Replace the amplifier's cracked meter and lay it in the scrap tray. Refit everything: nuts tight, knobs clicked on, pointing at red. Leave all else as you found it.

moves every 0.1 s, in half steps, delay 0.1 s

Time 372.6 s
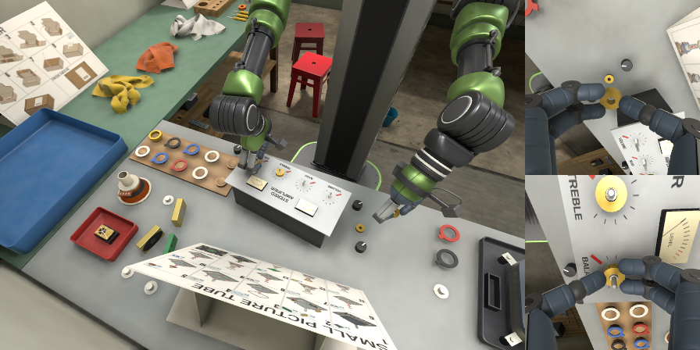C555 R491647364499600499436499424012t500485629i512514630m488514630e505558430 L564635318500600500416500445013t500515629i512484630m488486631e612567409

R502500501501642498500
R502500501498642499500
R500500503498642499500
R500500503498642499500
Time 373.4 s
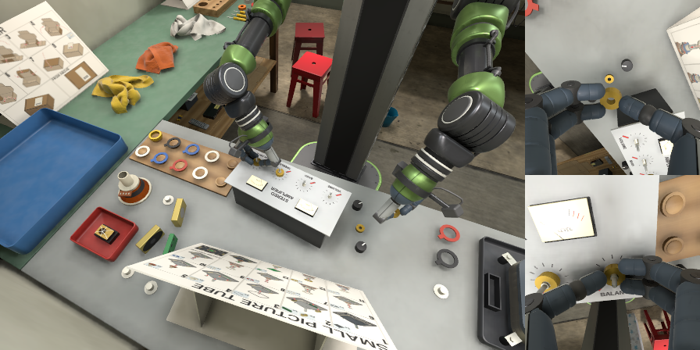C555 R491647363500600501430499572012t500486629i512514631m488515631e513566454 L564635318500600500416500445013t500515629i512484630m488486631e612567409

R499500504499624502500
R502500504497596500500
R502500504497558500500
Rm500488494
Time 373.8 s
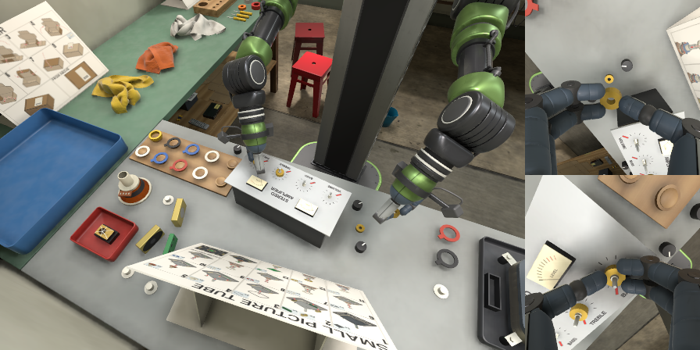C555 R490647363501600500490500600009t500488628i512512630m488516632e516566461 L564635318500600500416500445013t500515629i512484630m488486631e612567409

Rt500502500i500496497m500489494
R505504504502502501500
Rt500503500i500495497m500488493
hold
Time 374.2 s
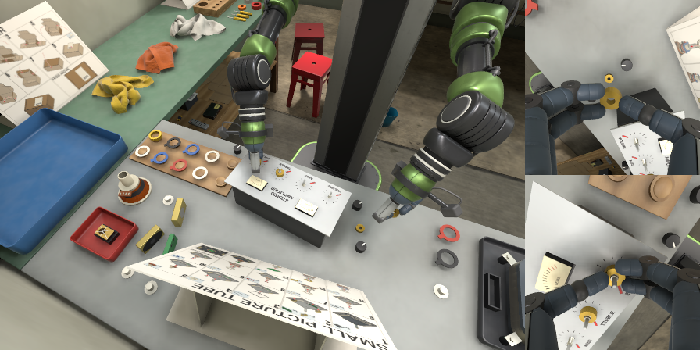C555 R490647363501600499496501600008t500488627i512511630m488516632e516567462 L564635318500600500416500445013t500515629i512484630m488486631e612567409

hold
R505504504502496501500i500496497m500490494
R506504505502490501500t500501500i500499499m500496498
R505506506503458502500t500499500i500501500m500501500
R505506506504424501500t500497500i500502500m500502500
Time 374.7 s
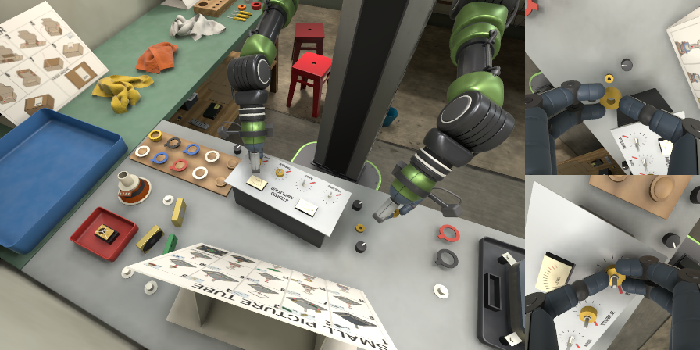C555 R490646363500600498494502600009t500488627i512512631m488516632e516567461 L564635318500600500416500445013t500515629i512484630m488486631e612567409

R505506506503392502500t500496500i500503500m500504500
R505506506502374501500t500495501i500504500m500505500
R504504505500364500500t500492502i500508500
R500502503500360497500t500491502i500508500m500502499
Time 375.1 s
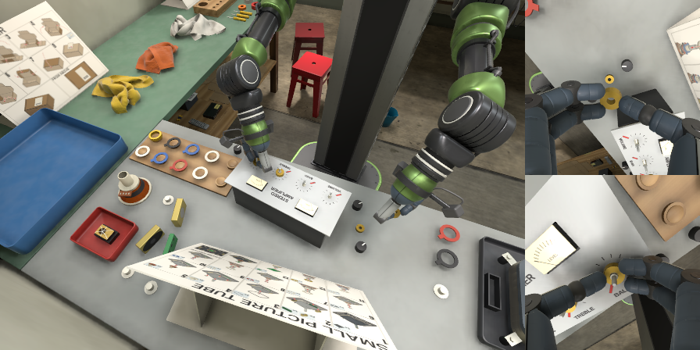C555 R491647364499600500438499579017t500484628i512516631m488521632e512566454 L565635318500600500416500445013t500515629i512484630m488486631e612567409

R499500502500360497500t500495502m500500499
R499500504501360498500i500501500
R499500504502360501500
R500500507503360500500
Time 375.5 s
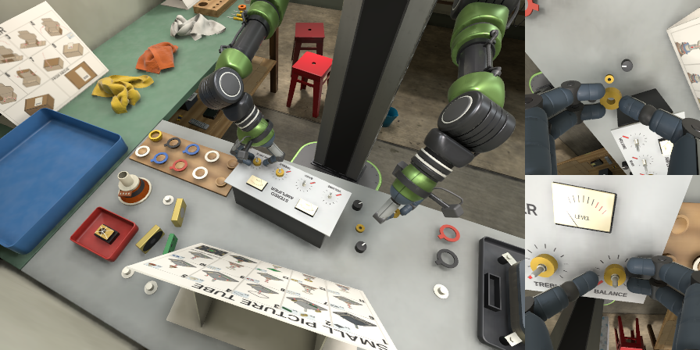C555 R491647363500600499400500510027t500478629i512522631m488521631e507563441 L564635318500600500416500445013t500515629i512484630m488486631e612567409

R500500507503360500500 Lt500496499m500504498
R500500507503362500500
R501500506503390500500
R499500504503434500500
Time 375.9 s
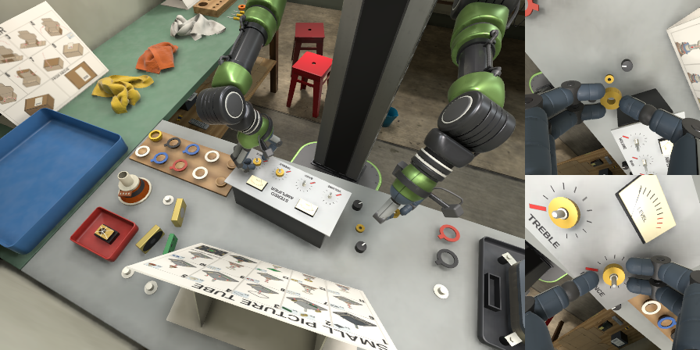C555 R491647364500600499424499435026t500478630i512521631m488521631e505558429 L564635318500600500416500445013t500516630i512485630m488487631e612567409

hold
Li500506496m500502498
Lt500496498
Li500506497
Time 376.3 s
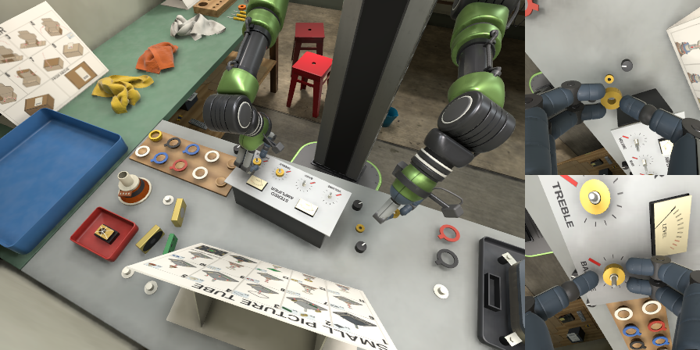C555 R491647364500600500438500421027t500478630i512521631m488521631e505558428 L564635318500600500416500445013t500516630i512485630m488486631e612567409

Rt500505500i500495500m500495500
R500502503500502500500
R500502503500504500500t500505500i500495500m500495500
R499500504500506500500t500505500i500495500m500495500
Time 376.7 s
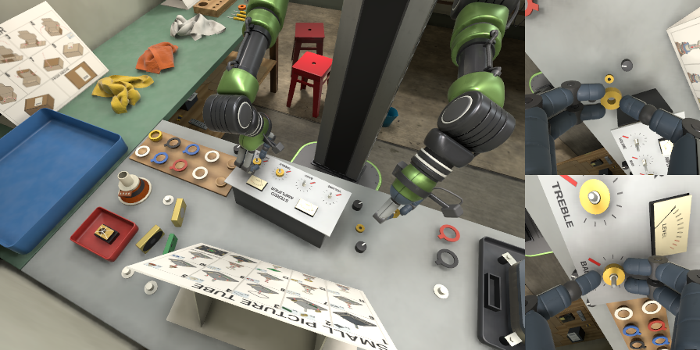C555 R491647364500600500438500422019t500482630i512517631m488517631e505557427 L564635318500600500416500445013t500516630i512484630m488486630e612567409

R499500504499506502500t500505500i500495500m500495500
R499500504499506502500t500500499i500495500m500499500
R499502504498512499500t500502498i500499499m500498498
R499502504498530499500t500506496i500497498m500495497
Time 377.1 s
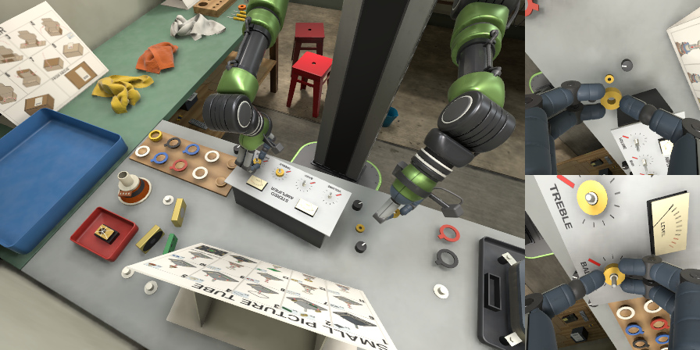C555 R491647364500600500435500424014t500483630i512514631m488515632e505558428 L564635318500600500416500445013t500516630i512484630m488486630e612567409

R499502504500554500500t500508496i500496497m500494497
R500500503500582500500
R500500503500604500500t500507497i500495498m500493497
R500502503498618499500t500507497i500494497m500492496
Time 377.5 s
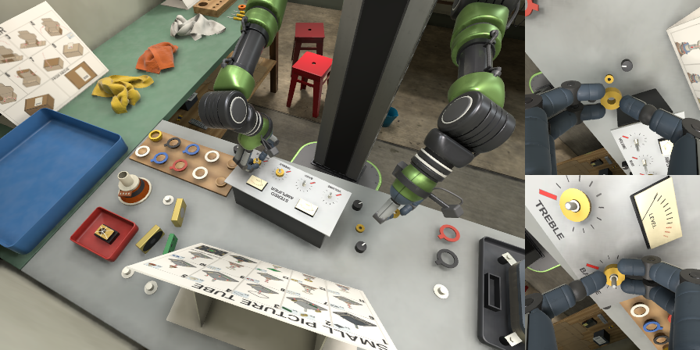C555 R491647364500600500414500449011t500486628i512513630m488515631e505560433 L564635318500600500416500445013t500516630i512484630m488486630e612567409

R499502504498624499500
R499504504498626499500t500505498
R498504506500626500500t500506497m500490495
R500506507500626500500
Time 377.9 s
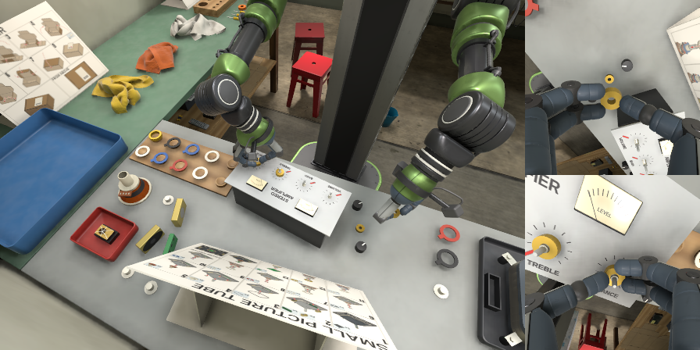C555 R491646363499600500401499517007t500489626i512509629m488517632e508564444 L564635318500600500416500445013t500516630i512484630m488486630e612567409

R501506508498626499500t500505498i500500499
R500506510498626499500 L499500504
R502504511498626499500i500503501m500487494
R503504510498622499500
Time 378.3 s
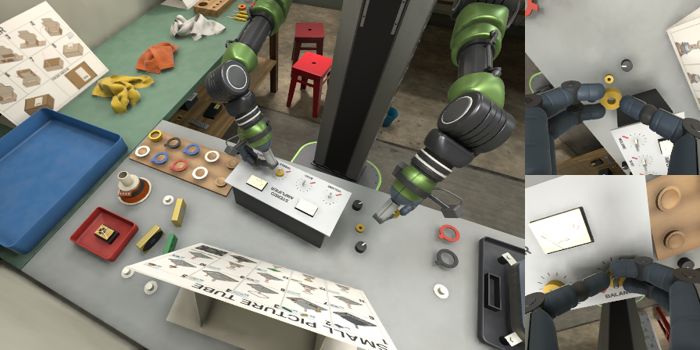C555 R491647363500600501438499578005t500489626i512506627m488517632e513566455 L564635318500600500416500445013t500516630i512484630m488486630e612567409

R502506507497614500500i500499500m500488494
R504506505497582500500
hold
hold
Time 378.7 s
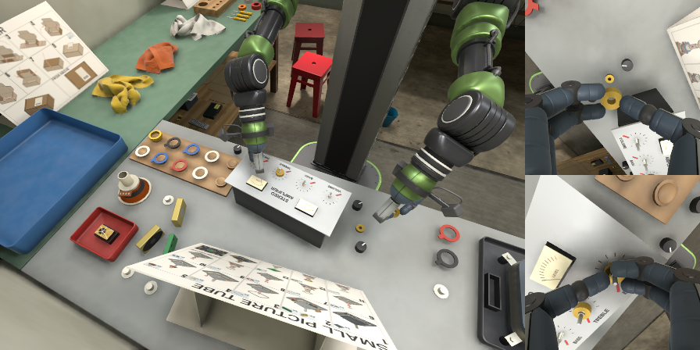C555 R491646363500600500493500600005t500489626i512506627m488515631e516566461 L565635318500600500416500445013t500516630i512484630m488486630e612567409

Rt500506498m500491496
hold
hold
R498506506500502500500t500504498i500502501m500493496
Rt500495501i500510503m500501498
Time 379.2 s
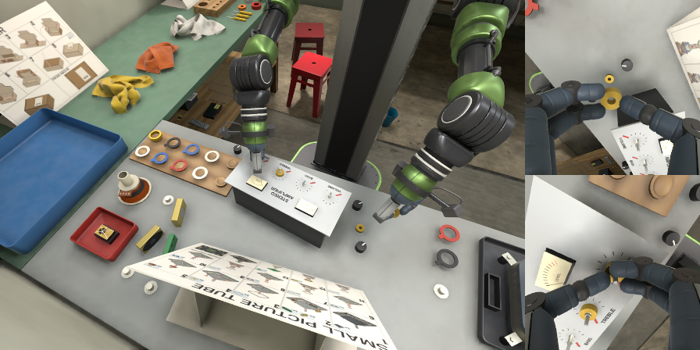C555 R491646363500600500496500600004t500489627i512506627m488515631e516567462 L564635318500600500416500445013t500516630i512484630m488486630e612567409

Rt500484502i500518503m500511499
R498502506502498501500t500480503i500518504m500515500 L496500505
R498484506i500522504m500514501 L482500514500502500500
R500462507500496500500i500520503 L464502525500506500500
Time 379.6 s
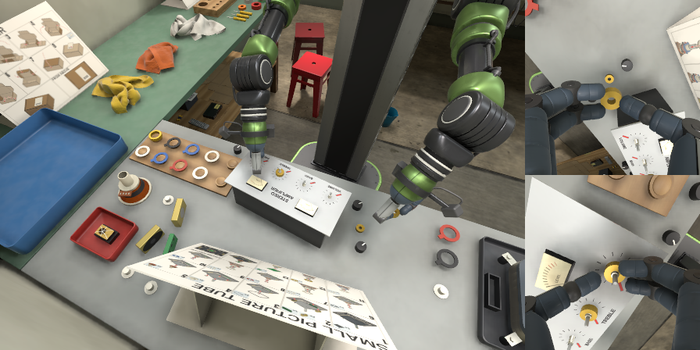C555 R491646363500600500497500600032t500474629i512520629m488525631e516567462 L564635318500600500416500445013t500516630i512484630m488486630e612567409

R500446517500488500500i500508500m500503500 L436502542500510500500
R499446534502478501500i500501500 L414502556500514500500
R499464552502466501500i500497500 L398502566500516500500
R498484563503458502500 L389502569500518500500
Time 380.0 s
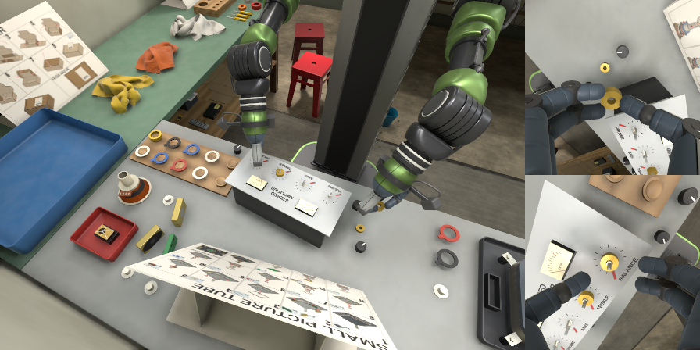C555 R491638366500600500489500599045t500469629i512532631m488530631e518567467 L553635325500600500413500451013t500516630i512484630m488486630e612567409

R499500569504452501500 L387504571500518500500t500494497
R497504570504452501500 L387504571502520501500m500503499
R499506569503452500500 L391504569502518501500t500493496m500504498
R500510570504452501500 L399502565502516501500i500507496
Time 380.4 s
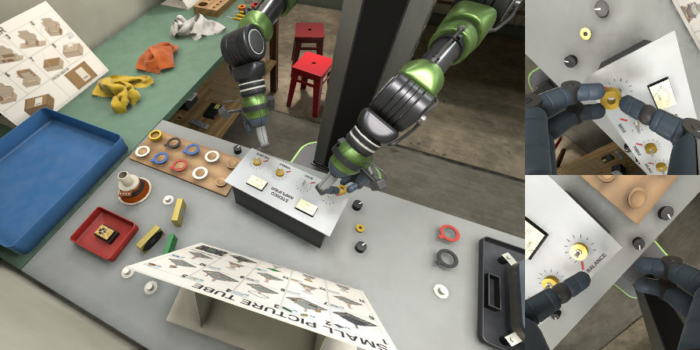C555 R491637377498600502463497593044t500469629i512530631m488530631e521566473 L535636336501600500408501460013t500515629i512484630m488486631e610567406

R500528567504452501500 L418502554499514502500t500494497
R499552564504456501500 L437502541499510502500
R500586547503468500500 L464502525
R500614530502482501500 L483500512502502501500
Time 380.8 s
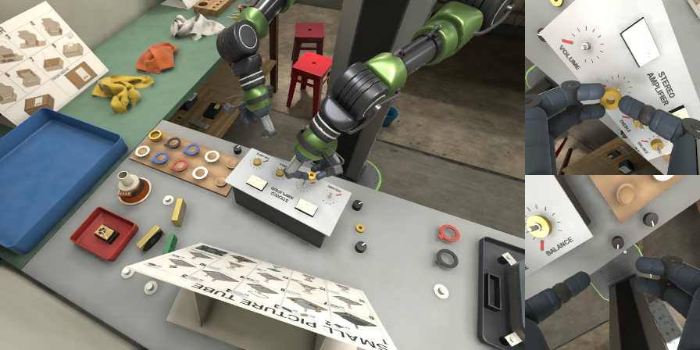C555 R491642388497600503439495579044t500469629i512530631m488530631e523566475 L521636345500600499405500468012t500514629i512484630m488486631e606566403

R498628513
R498626506500498500500
R498604503
R499576502
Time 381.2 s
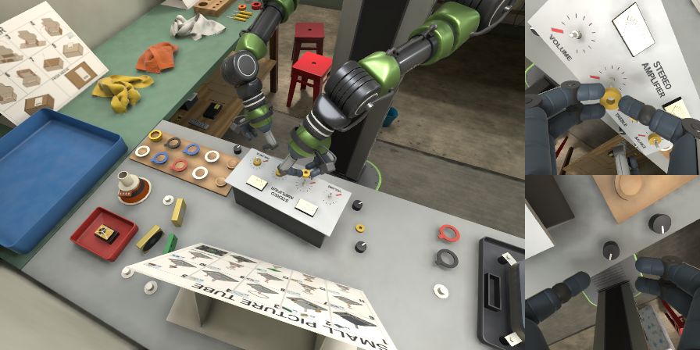C555 R491663390497600504435495576044t500469629i512530631m488530631e519567468 L520636345500600500405500468012t500514629i512484630m488486631e606566403

R500542503
R500520503
hold
hold
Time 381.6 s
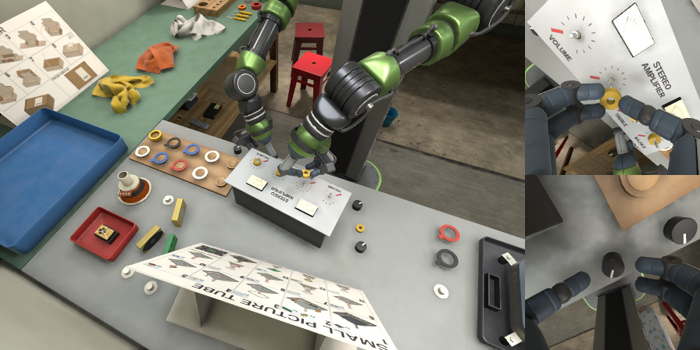C555 R491670390497600504435495576044t500469629i512530631m488530631e517567466 L520636345500600500405500468012t500514629i512484630m488486631e606566403

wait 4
R498502503
hold
hold
hold
R499514502t500504500i500496500m500496500 L499520504t500494497i500509495m500506497
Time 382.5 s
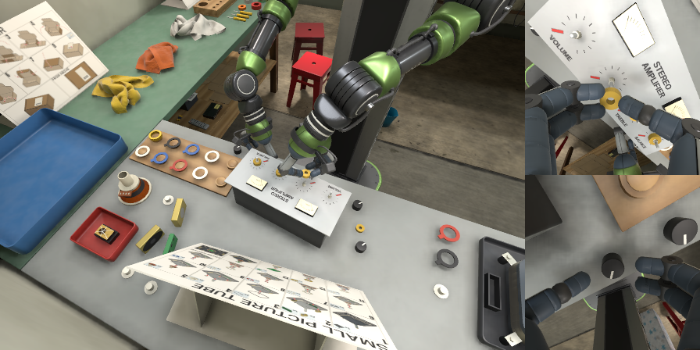C555 R491670390497600504435495576044t500469629i512530631m488530631e517567466 L520636345500600500405500468012t500514629i512484630m488486631e606566403

R499526502t500505500i500495500m500495500 L499540504t500490494i500512493m500509495
R500534503t500505500i500495500m500495500 L499550504t500489494
R500534503t500505500i500495500m500495500 L499546502t500491495
Rt500505500i500495500m500495500 L499536502t500494498i500510494m500507496
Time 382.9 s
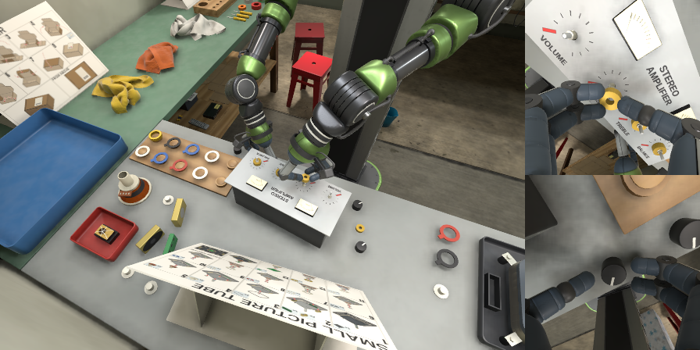C555 R491675390497600504435495576032t500475629i512525631m488524631e516567463 L520643345500600500405500468011t500513627i512484631m488486630e604566402

Rt500505500i500495500m500495500 L499528502500506500500
R499504502t500505500i500495500m500495500 L501518506498536499500
Rt500505500i500495500m500495500 L499508504500572500500
Rt500505500i500495500m500495500 L501504506500604500500t500493497i500511494
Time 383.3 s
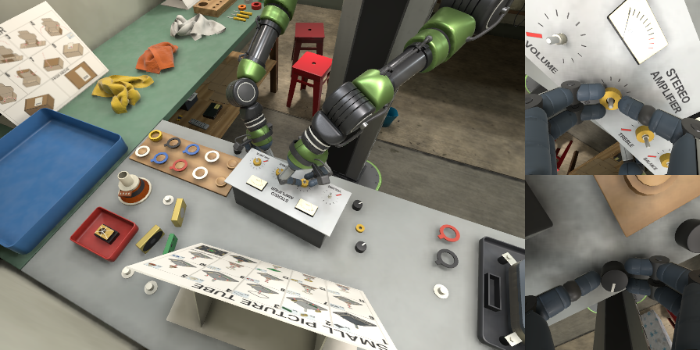C555 R491676390497600504435495576021t500481629i512519631m488519631e515566462 L520646345501600500401501484012t500514629i512484630m488487630e603566401

Rt500499500i500495500m500499500 L499504504502626501500t500491496m500508496
Rt500504497i500497498m500497498 L498502506502636501500t500489495i500512493m500509495
Rt500510494i500494496m500493496 L498502506502642501500t500489494i500513493
R498498503t500513493i500493496m500492496 L501502506502642501500
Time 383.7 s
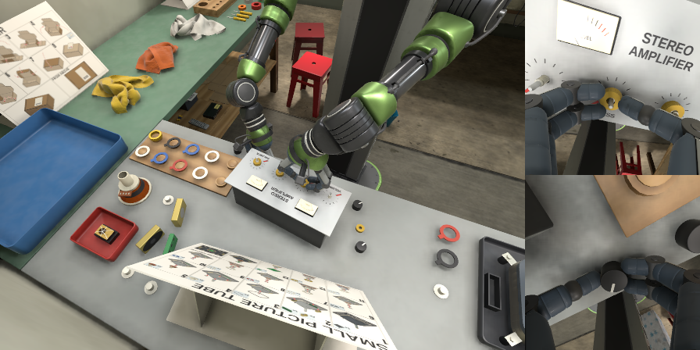C555 R491676390497600504435495576018t500482628i512517631m488517630e515567462 L520646346501600499417501556011t500514629i512484630m488487630e596564393

R498492503t500509496i500494497m500493497 L501502506503644500500
R499478504i500492496 L499502504503642500500t500491496i500514492
R500460503m500492496 L499502504501644498500
R500436503 L499502504501642498500
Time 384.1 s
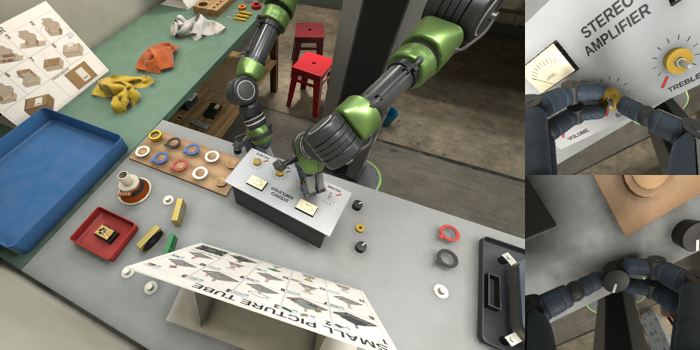C555 R491673390497600504435495576017t500484628i512518631m488517631e517567464 L521646346499600499485501599010t500513627i512484630m488487630e585560384

R499408502t500508496 L502502504502642497500
R498386503m500491496 L500502503502642497500
R498372503t500510495i500490495m500490495 L500502503501644496500t500492497m500510494
R492372501500506500500t500511494i500489494 L500502503500644497500
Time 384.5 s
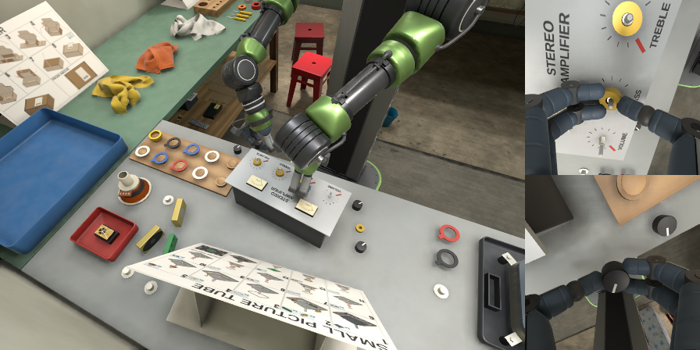C555 R491655390497600504435495576017t500484628i512518631m488517631e522566473 L521646345499600500563501578010t500513627i512484630m488487630e574555380

R480380497500516500500m500489494 L500502503500644497500
R465406494498528499500 L500502503500642497500
R453440490498538499500 L500502503498642496500
R444472488498544499500 L500502503497642498500
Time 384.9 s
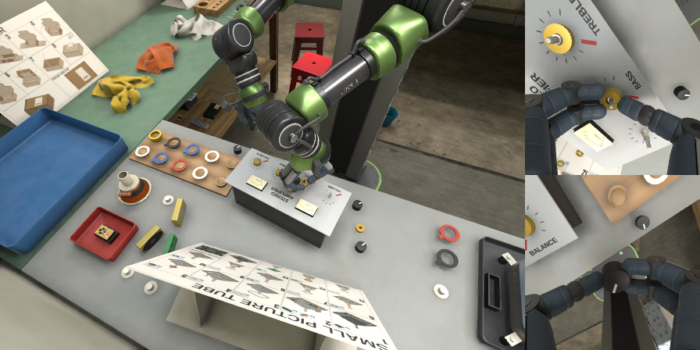C555 R486637389497600503446496584016t500484627i512518631m488517631e524566476 L521646345499600501600501506010t500513628i512484631m488487630e572556385

R441490486498546499500 L500502503497644498500
R441496486496548499500 L499502502497644498500
R441498486496546499500 L499502502497644498500
R442498487497546500500 L499502502498642499500
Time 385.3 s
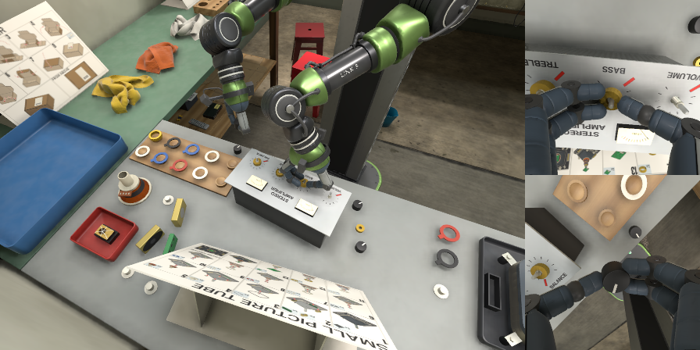C555 R477636386499600502471498596016t500484627i512518631m488517631e522566473 L520646345499600501572501430010t500513628i512484631m488487630e581561393

R442498487497546500500 L498502503497642500500
R444498485497546500500t500510496 L498502503497642500500
R445498487497544500500 L498502503496644502500
R453500490497538500500 L498502503496638502500
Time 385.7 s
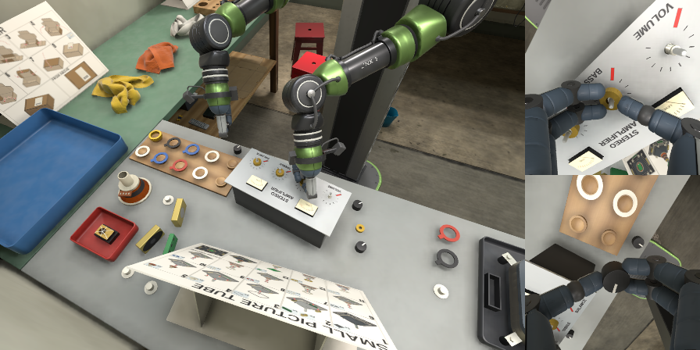C555 R467635383500600501497499600016t500484628i512518631m488517631e520567469 L520646345501600502497502400010t500513628i512484631m488487630e594565399

R463500493497530500500 L499504504498628503500
R475500497497520500500 L499504504498612503500t500492497i500514491
R486502499500512500500 L499502502498578503500
L499502502498542503500
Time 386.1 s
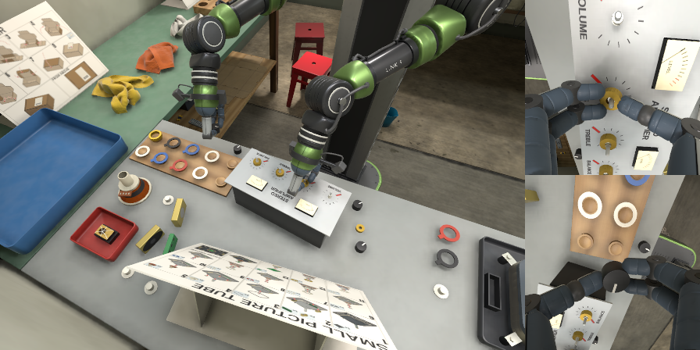C555 R462635382500600500512500599016t500484628i512518631m488517631e519567467 L520646345501600501436501423011t500513628i512484630m488487630e602566402

hold
hold
hold
hold
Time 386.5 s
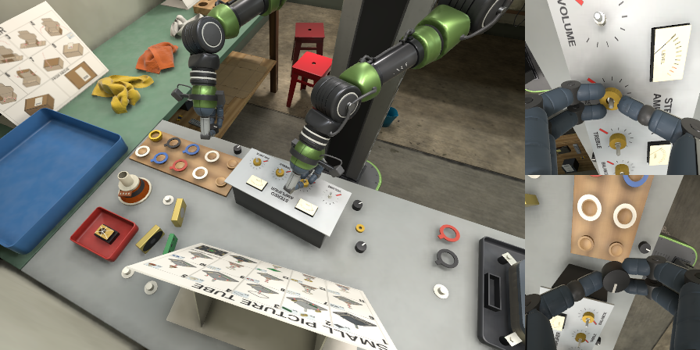C555 R462635382500600500512500599016t500484628i512518631m488517631e518567467 L520646345500600500431500428011t500514628i512484630m488487630e603566402

L499502502500498500500t500495498i500508495m500505497
L500502503500490500500t500499500i500501500m500501500
L502502504500460500500t500501500i500499500m500499500
L502502504500428500500t500503500i500498500m500498500
L502504504500396500500t500504500i500496500m500496500
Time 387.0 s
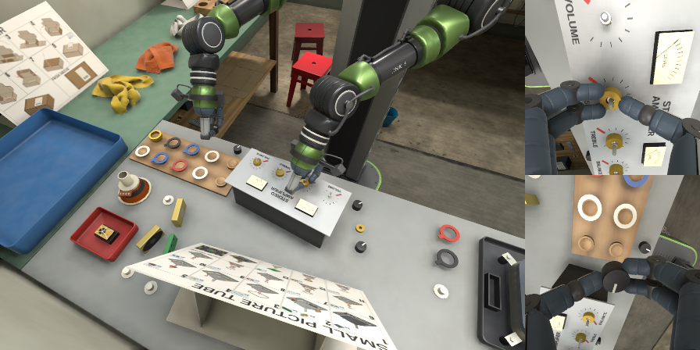C555 R462635382500600500512500599016t500484628i512518631m488517631e518567467 L520646345500600501445501416014t500516629i512483631m488486630e602566402

Rt500510496i500488493 L500502503498378499500t500505500i500494500m500493500
L499500502498366499500t500505500i500497500
L499500502498362499500t500504500
L499498502498360499500
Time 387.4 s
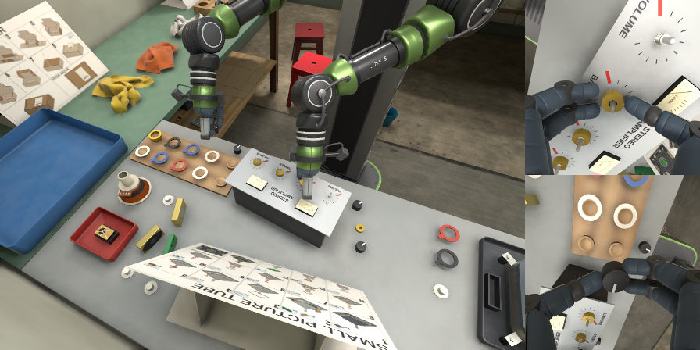C555 R462635382500600500512500599017t500484629i512518631m488517631e518567467 L521646345499600501516501401026t500522629i512479631m488480631e593564399

L499500502498360499500t500500501
L498498503500360497500t500499500
L499500504500360497500
L499498504501360498500
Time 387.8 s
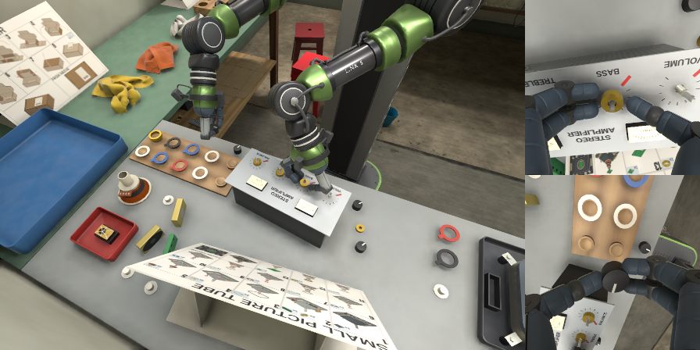C555 R462635382500600500512500599017t500484629i512518631m488517631e518567467 L521646345499600500583500444026t500522629i512479631m488479631e579560392

L499500504501360498500
L499498504503362500500
L499498504503362500500
L499498504502360501500
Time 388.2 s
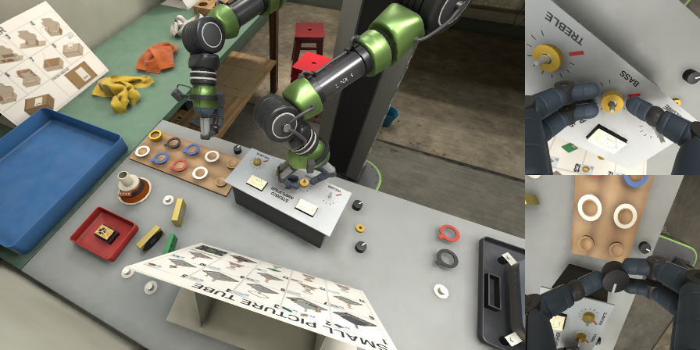C555 R462635382500600500512500599017t500484629i512518631m488517631e519567467 L521646346500600499598500522026t500522629i512479631m488479631e571555384

L499500504502360501500
L499500504502360501500
L499500504502360501500
L499500504502360501500
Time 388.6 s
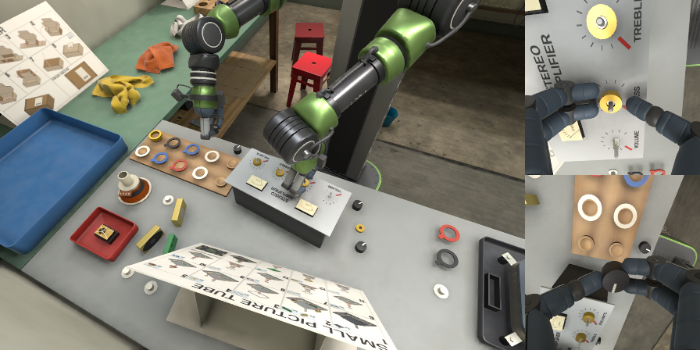C555 R462635382500600500512500599017t500484629i512518631m488517631e519567467 L520646346500600499551501586026t500522629i512479631m488479631e575555380

L499500504502360501500
L499500502502360501500
L499500502499360502500
L499500502499360502500
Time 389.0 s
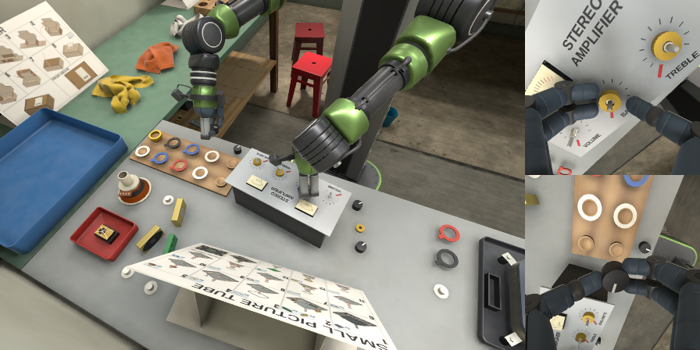C555 R462635382500600500512500599017t500484629i512518631m488517631e519567467 L520646346501600500472500596026t500522629i512479631m488479631e585560384

L499500504499360502500
L498500503499360502500
L499502502499360502500
L499500502498364503500
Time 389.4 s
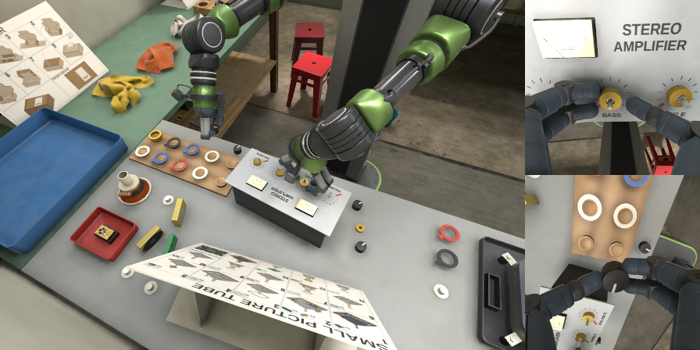C555 R462635382500600500512500599017t500484629i512518631m488517631e518567467 L520646346502600501411501545026t500522629i512479631m488479631e596565394

L499500502496370502500
L497500500496386502500
L496500502496426502500
L496500502496464502500
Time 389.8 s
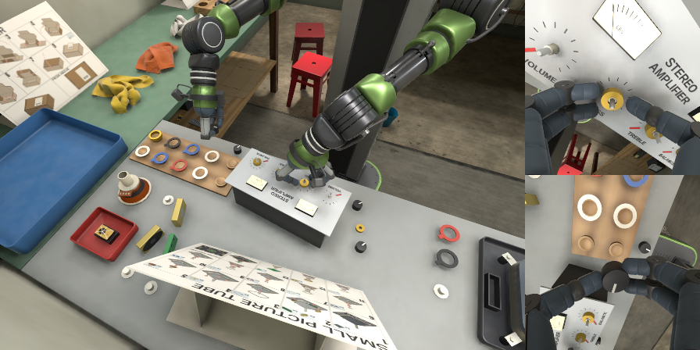C555 R462635382500600500512500599017t500484629i512518631m488517631e518567467 L520646346501600501402501479026t500522629i512479631m488479631e603566401

hold
hold
hold
Lt500499500i500502500m500502500
L500500503500504500500t500495500i500505500m500505500
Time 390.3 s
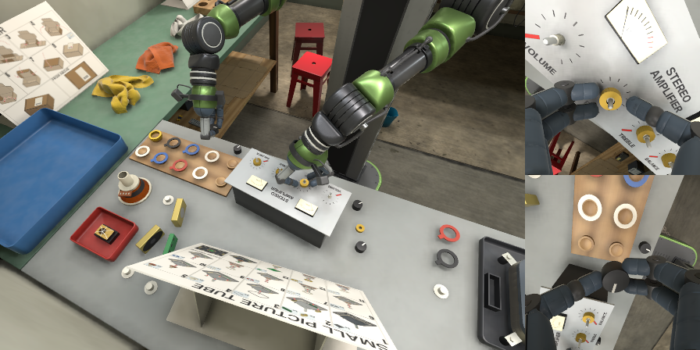C555 R462635382500600500512500599017t500484629i512518631m488517631e518567467 L520646345500600500403500475025t500522629i512479631m488479631e603566401

L500500503500506500500i500505500
L500500503500506500500t500495500i500505500m500505500
L499500504500506500500t500495500i500505500m500505500
L499502504500510500500t500495500i500505500m500505500
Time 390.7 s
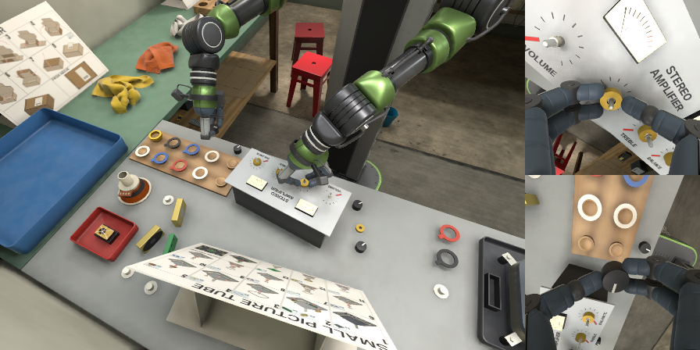C555 R462635382500600500512500599017t500484629i512518631m488517631e518567467 L520646345500600500402500478014t500516629i512485631m488485631e603566401

L499502504500528500500t500501500i500500499m500505500
L499502504500552500500t500499499i500502499m500501500
L499502504500586500500t500496498i500504498m500501499
L498502503500614500500t500493496i500505498m500502498
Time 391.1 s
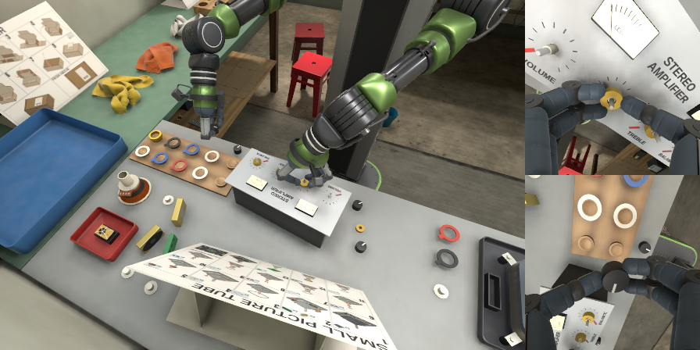C555 R462635382500600500512500599017t500484629i512518631m488517631e518567467 L520646346500600500400500504013t500516630i512485631m488488631e602566399

Rt500509496i500488492m500489493 L498502503500632500500
L498502503500640500500t500494497
L499500504502642501500t500494497i500506497m500504498
L498500503502644501500t500493497i500507497
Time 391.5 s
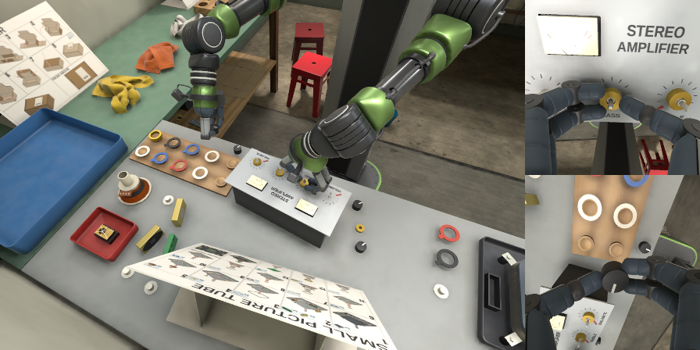C555 R462635382500600500512500599017t500483629i512517630m488517630e518567467 L520646346500600499432501573012t500515629i512484631m488487630e593563391

L498500503503642500500m500505498
L498500503501642498500
L498500503501642498500
L498500503501642498500
